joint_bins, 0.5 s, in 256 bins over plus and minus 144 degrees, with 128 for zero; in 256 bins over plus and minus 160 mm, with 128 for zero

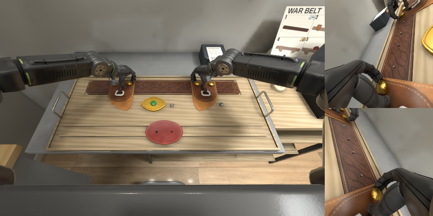R joints 83 44 -105 88 74 -37 20, 588 -171 34, -5 -1 -100, 84 54 -5, 38, tips 13 14 104, 20 65 105, 5 65 105, -9 34 54, -18 33 48. L joints 87 44 -112 88 80 -28 9, 589 162 34, 4 1 -100, -74 67 -2, 38, tips 13 -14 104, 20 -64 105, 6 -65 106, -8 -34 53, -18 -34 48. Torso joints 796. Base. Head 0 58. Camera 124 0 552, 53 0 -85, 0 -100 0

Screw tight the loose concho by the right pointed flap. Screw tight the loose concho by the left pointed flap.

121 121 140 109 156 108 69 119 128 128 128 128 128 128 128 128 128 128 128 129 128 128 129 122 125 136 133 103 102 174 119 128 128 128 128 128 128 128 128 128 128 127 129 129 129 130 128 128 128 128 128 128
